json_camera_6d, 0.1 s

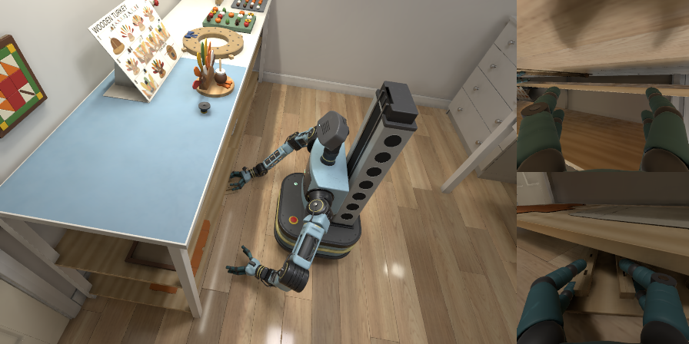R -179 68 1819, -91 39 -12, -38 -72 59, 43, tips 19 -30 131, 19 30 131, -19 49 131, -19 -45 132. L -110 449 1426, -82 -23 52, -54 61 -58, 112, tips 19 66 131, 19 -66 131, -19 -66 131, -19 66 131. Base. Camera 1468, 8 -65 -75
{"right": {"position": [-0.179, 0.068, 1.819], "rotation": [-0.144, -0.579, -0.803, -0.378, -0.718, 0.585], "gripper": 0.043, "thumb": [0.019, -0.030, 0.131], "index": [0.019, 0.030, 0.131], "middle": [-0.019, 0.049, 0.131], "ring": [-0.019, -0.045, 0.132]}, "left": {"position": [-0.110, 0.449, 1.426], "rotation": [0.182, 0.760, 0.624, -0.544, 0.607, -0.579], "gripper": 0.112, "thumb": [0.019, 0.066, 0.131], "index": [0.019, -0.066, 0.131], "middle": [-0.019, -0.066, 0.131], "ring": [-0.019, 0.066, 0.131]}, "base": [0.000, 0.000, 0.000]}

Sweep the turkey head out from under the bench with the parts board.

{"right": {"position": [-0.178, 0.073, 1.815], "rotation": [-0.141, -0.572, -0.808, -0.414, -0.708, 0.573], "gripper": 0.044, "thumb": [0.019, -0.030, 0.131], "index": [0.019, 0.031, 0.131], "middle": [-0.019, -0.009, 0.115], "ring": [-0.019, 0.009, 0.115]}, "left": {"position": [-0.110, 0.449, 1.425], "rotation": [0.182, 0.760, 0.624, -0.544, 0.606, -0.580], "gripper": 0.112, "thumb": [0.019, 0.066, 0.131], "index": [0.019, -0.066, 0.131], "middle": [-0.019, -0.066, 0.131], "ring": [-0.019, 0.066, 0.131]}, "base": [0.000, 0.000, 0.000]}
